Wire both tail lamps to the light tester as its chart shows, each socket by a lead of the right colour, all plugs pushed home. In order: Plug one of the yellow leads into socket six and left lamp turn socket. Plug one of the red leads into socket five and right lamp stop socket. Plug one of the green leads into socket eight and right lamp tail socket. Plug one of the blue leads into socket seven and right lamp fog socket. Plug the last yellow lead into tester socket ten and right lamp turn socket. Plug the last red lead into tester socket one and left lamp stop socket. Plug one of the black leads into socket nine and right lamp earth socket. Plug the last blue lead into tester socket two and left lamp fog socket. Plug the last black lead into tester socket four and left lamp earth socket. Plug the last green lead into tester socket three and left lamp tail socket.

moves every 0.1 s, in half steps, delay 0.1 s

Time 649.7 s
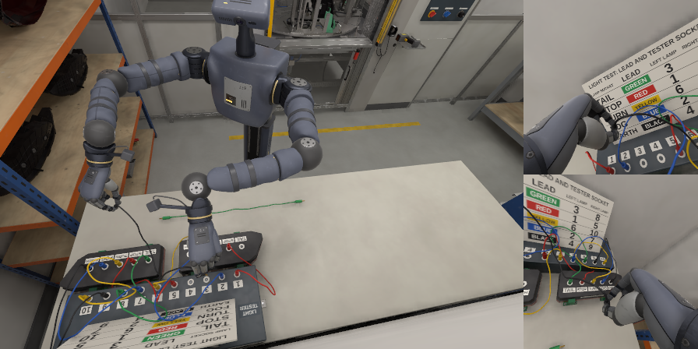C553 R400663336514599497460503408001t514535624i516558626m507545564r490543556l478542552e377624436 L470663291491596473467523592001t514464625i516441626m507455563r490457556l478458551e541621359

R516516488487498470500 L478514509497482533500
R515516486487498470500 L478516509497482533500e502518500
R513516487487496470500 L478516509497482533500e498516499
R515518486487496470500 L478516509499482533500t501490497i501508498e498520499
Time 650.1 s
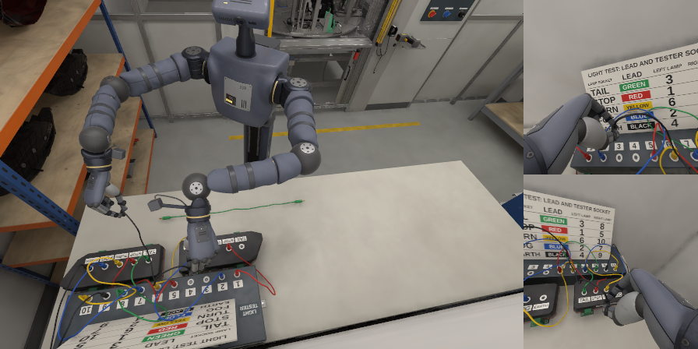C553 R404666332536593488463502407001t514535624i516558626m507545564r490543556l478542552e375632438 L464666292472590468450514585001t514464625i516441626m507455563r490457556l478458551e541626359

R515518484487498472500e497522505 L478520509499482531500e496524501
R514522482488498474500e501534504 L481526506499484529500e495526503
R512530479490498482500 L486540503497488521500
R510540473493498489500i502490496 L492558500499492513500
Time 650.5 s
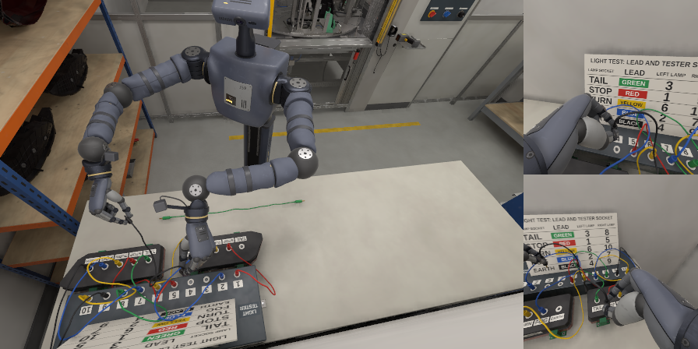C553 R408671329554582481465501406001t514535624i516558626m507545564r490543556l478542552e375639440 L459671294456582463437502578001t514463624i516440626m507455563r490457556l478458551e540631359

R511542467497500495500t501508498i502491497 L495572497499498506500
R509544467500500498500t501508497 L501578494
R507534476t501509497i501490497 L501570496e493528504
R503520485t501508497i501491497 L501552498
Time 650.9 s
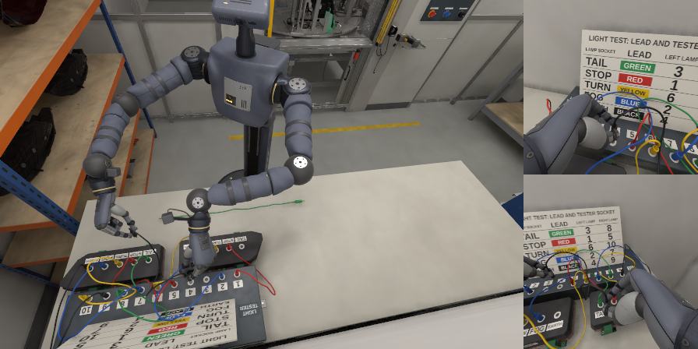C553 R410680322557580480466501406001t514535624i516558626m507545564r490543556l478542552e380645435 L458687293454580462436500577001t514463624i516440626m507455563r490457556l478458551e539640360

R501510494 L500530502
L500516502
L500506500
hold
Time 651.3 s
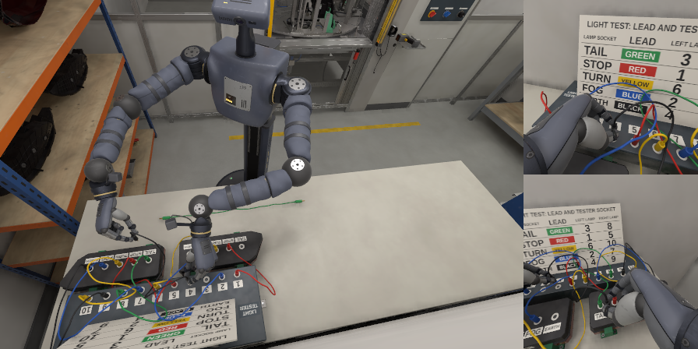C553 R410682320557580480466500406002t514535624i516558626m507545564r490543556l478542552e382647433 L458693293454580461436500577001t514463624i516440626m507455563r490457556l478458551e538643360

hold
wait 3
R500498500 L500498502
hold
R500498500
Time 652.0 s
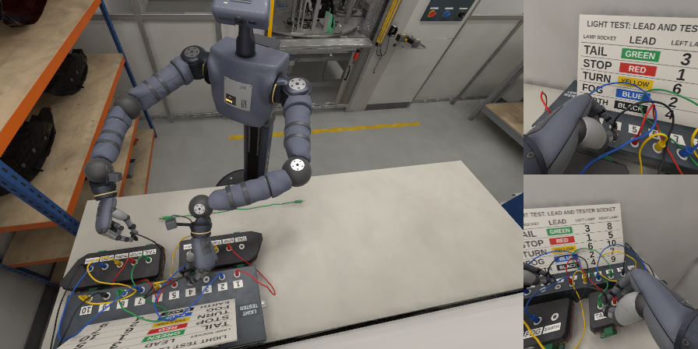C553 R410682320557580480466500406002t514535624i516558626m507545564r490543556l478542552e382647433 L458693293454580462436500577001t514463624i516440626m507455563r490457556l478458551e538643360

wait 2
L500504500
L502508500
L502512501
L502512501
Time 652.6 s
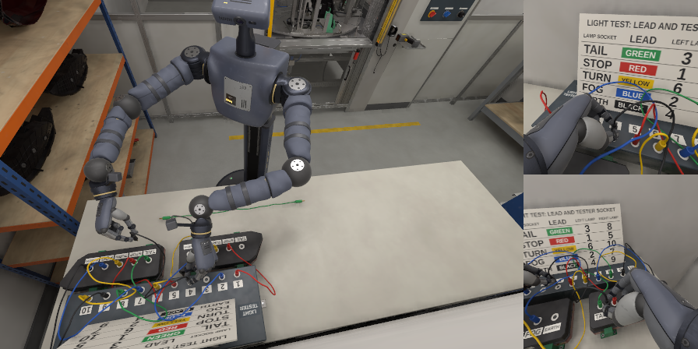C553 R410682320557580480466500406002t514535624i516558626m507545564r490543556l478542552e382646433 L458694293454580461436500577001t514463624i516440626m507455563r490457556l478458551e538644360

Rt502509498i501492498 L500510500
L500508500
hold
hold
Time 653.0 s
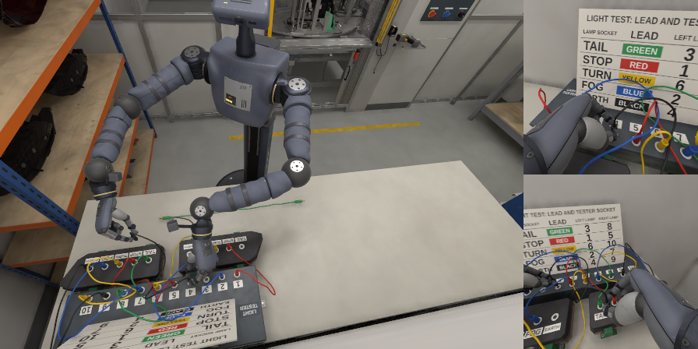C553 R410682320557580480466500406001t514535624i516558626m507545564r490543556l478542552e382646433 L458696293454580461436500577001t514463624i516440626m507455563r490457556l478458551e538645360

L500502500
hold
Li502512496l500500501
L500506500t501485495i503517494
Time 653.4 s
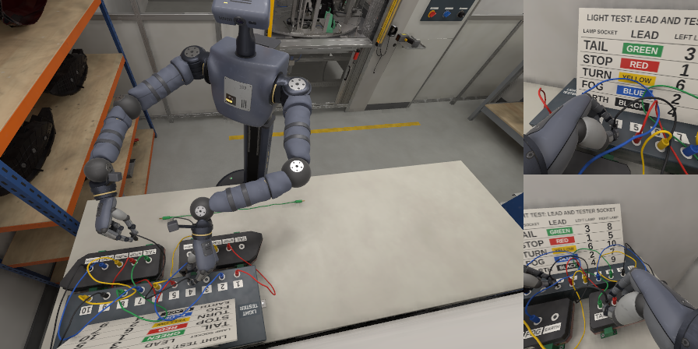C553 R410682320557580480466500406001t514535624i516558626m507545564r490543556l478542552e382646433 L458696293454580461436500577000t515463624i516440626m507455563r490457556l478458551e538645360

L500510500t501483493i503518493
L500514500t501481492i503520492l501500500
L500520500t502478491i504523490m500500499l501500499
L500524500t502475489i505526488
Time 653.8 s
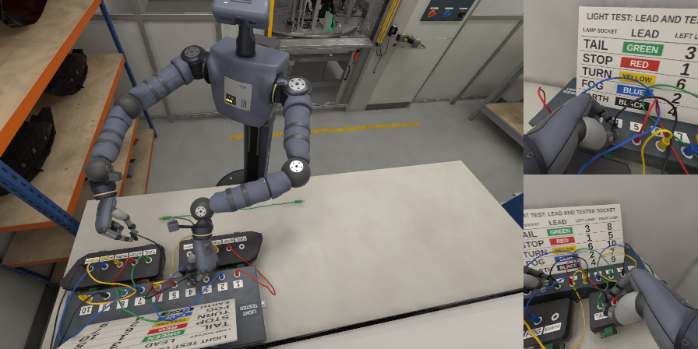C553 R410681320557580480466500406001t514535624i516558626m507545564r490543556l478542552e382646433 L458697293453580461436500577000t515463624i516441626m507455563r490457556l478458552e538646361

L500524500t503472487i506529486
L500528500t503468484i506532483
L500532500t503466482i507534481
L500534498t504466482i507535480
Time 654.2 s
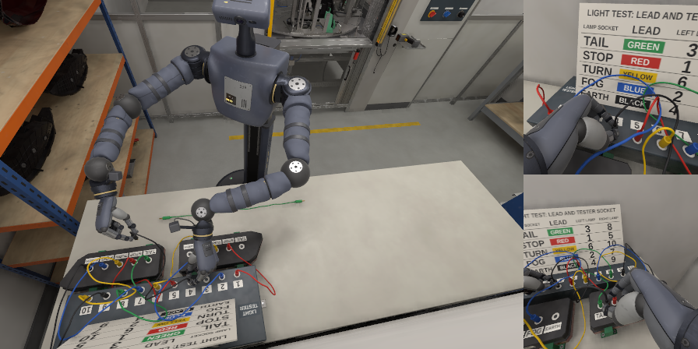C553 R410681321557580480466500406001t515535624i516558626m507545564r490543556l478542552e382646433 L458699293453579460436500577000t516462624i516442626m507455563r490457556l478458551e538647361

L500530498e494504501
L501530498
hold
R499504494
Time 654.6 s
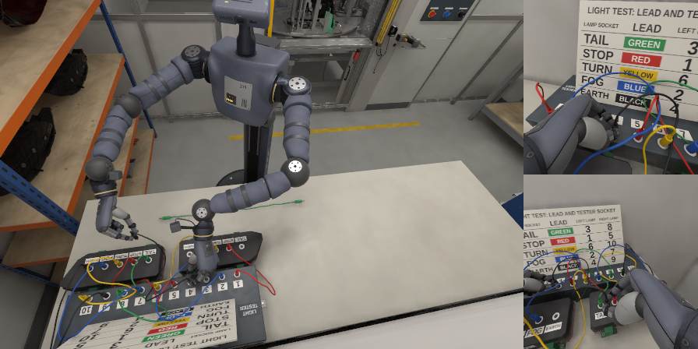C553 R410681321557580480466500406001t515535624i516558626m507545564r490543556l478542552e382646433 L458700293453579460436501577000t517462624i516442626m507455563r490457556l478458551e537647361

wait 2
L500524498
L500518498t503467484i507535481
L500508498502500500500t502475489i505527487m500500502r500501501l500501501
L500500500500500500500t499492497i501510496m499501504r500502506l501502505
L500496500t499505500i500497499m499501509r500501506
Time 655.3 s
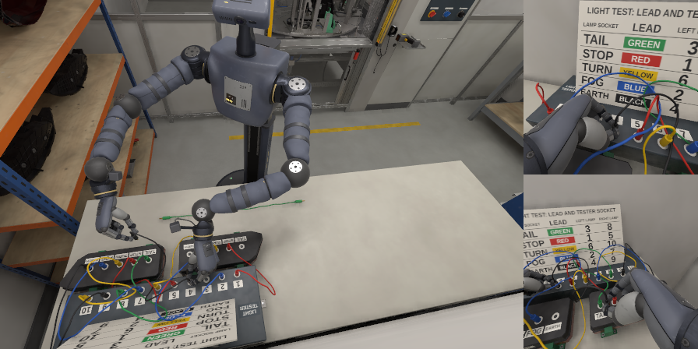C553 R410681321557580480466500406001t515535624i516558626m507545564r490543556l478542552e382646433 L458700293453579460436501577000t516462624i516442626m507455563r490457557l478459551e538647361

L500492502t499506501i499496500m500501506r500501504l500501503
L503484503t499506500i499496500m500500503r500500502l500500502
L505478505t500503500m500500502r500500502
R506500501 L510466510r500500502l500500502
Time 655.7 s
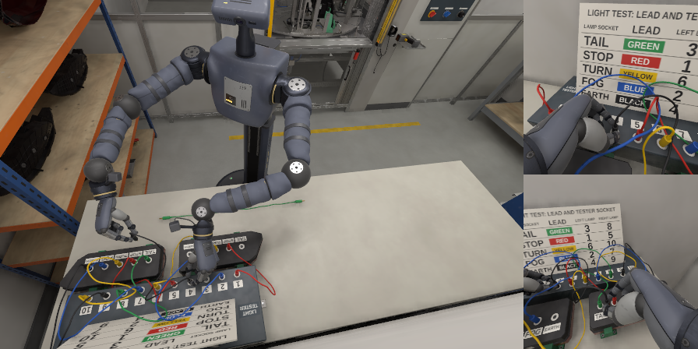C553 R410682320557580480466500406001t515535624i516558626m507545564r490543556l478542552e382646433 L459698293453579460436501577006t515468624i515438625m507457570r490459562l478461556e539646361

R514502499 L515454513501502498500t500499500i500501500m500500502r500500502e525470494
R537504500 L514444517502504491500i500501500m500500502l500500502
R562506500 L512438518505506485500m500500502r500501501
R584508501e513496487 L509434521507508478500r500501501l501500501
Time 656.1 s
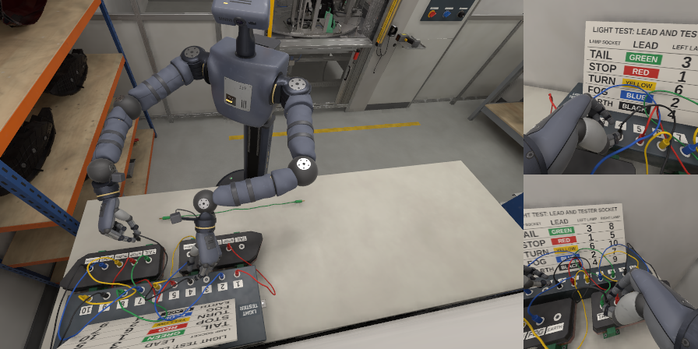C553 R414682320557580480466500406001t515535624i516558626m507545564r490543556l478542552e383647433 L461689296455581462437502578006t515469624i515438625m506457573r490459565l478461558e543640360

R598510500 L506434519508510473500
R602510497 L505436521508512473500
R598514498 L506438525508512473500
R581518496 L510444535510512471500e492454500
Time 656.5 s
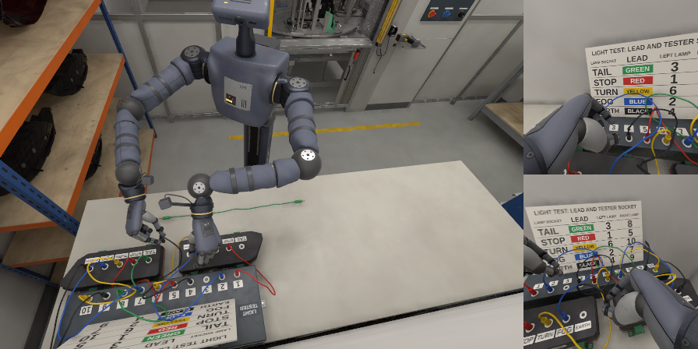C553 R434684320557580480466500406001t515535624i516558626m507545564r490543556l478542552e387647428 L464675301468589469444509582006t515468624i515438625m506457574r490460566l479461559e543631359

R562524492 L512452544509512469500e494454501
R539530489 L517462554509512469500e499462502
R524534486 L517470556508510472500e499472502
R512536489 L516480543506508480500e500478502
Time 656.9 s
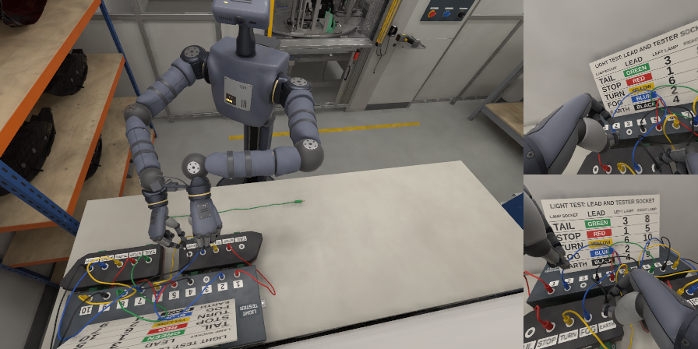C553 R448689318557580480466500406001t515535624i516558626m507545564r490543556l478542552e394650424 L467664311486596477455514588006t515468624i515438625m506457574r490460566l479461559e542622359

R506532492 L508490527505504487500
R501524498 L505496513503502493500
R500512500
R498506500
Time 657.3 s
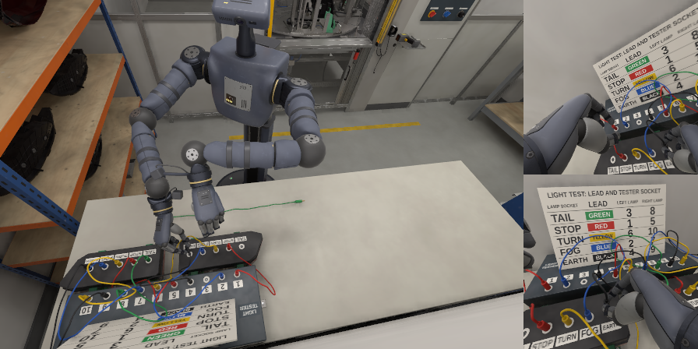C553 R450696316557580480466500406001t515535624i516558626m507545564r490543556l478542552e398653422 L470661318497598480460517590006t515468624i515438625m506457574r490460566l479461559e542618359

hold
hold
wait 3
L500502500
hold
